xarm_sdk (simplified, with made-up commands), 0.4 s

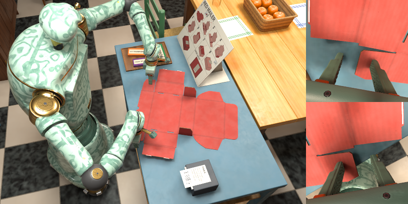R 423 -165 23, 0 7 -100, -9 -99 -7, 50. L 454 227 23, -1 -8 -100, -8 -99 8, 52. Base. Camera 558 -774 1213, -6 58 -82, 100 9 -1
right.set_servo_cartesian([423.5, -164.7, 22.6, -176.1, 0.1, -4.9])
right.set_gripper_position(388)
left.set_servo_cartesian([454.0, 226.8, 23.3, 175.5, 0.4, -4.6])
left.set_gripper_position(399)
base.move(0.0, 0.0, 0.0)

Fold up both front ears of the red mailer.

right.set_servo_cartesian([425.7, -130.9, 32.5, -174.1, -0.1, -4.9])
left.set_servo_cartesian([452.5, 193.1, 32.7, 174.1, 0.3, -4.5])
base.move(0.1, 0.0, 0.0)
